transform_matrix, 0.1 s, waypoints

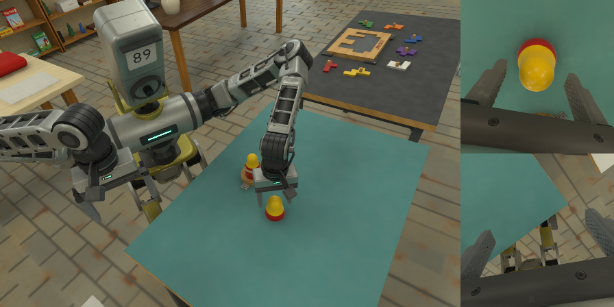R 377 -143 257, 0 0 -100, 0 -100 0, 110. L 420 211 62, 0 0 -100, -40 -92 0, 71. Base. Camera 830 -73 730, -67 28 -69, 46 88 -10
right matrix: 1.000 -0.001 0.000 0.377 -0.001 -1.000 0.001 -0.143 0.000 -0.001 -1.000 0.257; gripper: 0.110
left matrix: 0.919 -0.395 -0.002 0.420 -0.395 -0.919 0.002 0.211 -0.002 -0.001 -1.000 0.062; gripper: 0.071
base: 0.000 0.000 0.000

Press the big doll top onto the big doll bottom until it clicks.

right matrix: 1.000 -0.001 0.000 0.378 -0.001 -1.000 0.001 -0.142 0.000 -0.001 -1.000 0.257
left matrix: 0.918 -0.396 0.002 0.420 -0.396 -0.918 -0.003 0.211 0.003 0.002 -1.000 0.048; gripper: 0.018
